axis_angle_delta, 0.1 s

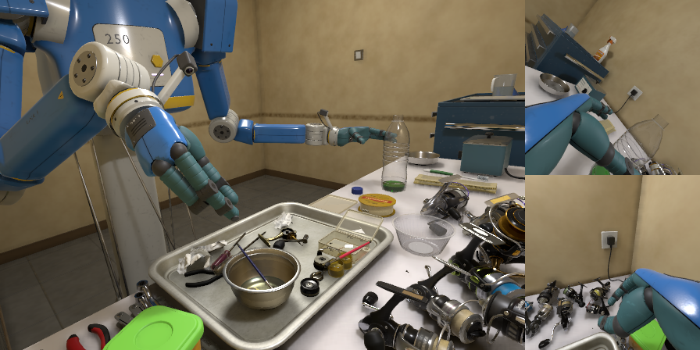R 607 -110 194, 38 51 -77, 80 -59 1, 13, tips 16 27 124, 15 67 126, 7 43 74. L 420 580 141, 92 -37 -9, -37 -93 0, 96, tips 15 12 123, 21 -106 124, 4 -106 125. Camera 867 -285 313, -72 63 -28, 67 74 -6

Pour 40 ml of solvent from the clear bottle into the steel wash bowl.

right gripper: 1.4; thumb: 0.0 0.0 0.0; index: -0.1 0.0 0.0; middle: 0.0 0.0 0.0
left position: 0.2 -0.1 -0.1; thumb: 0.0 -0.2 0.0; index: 0.0 0.2 0.1; middle: 0.0 0.2 0.0
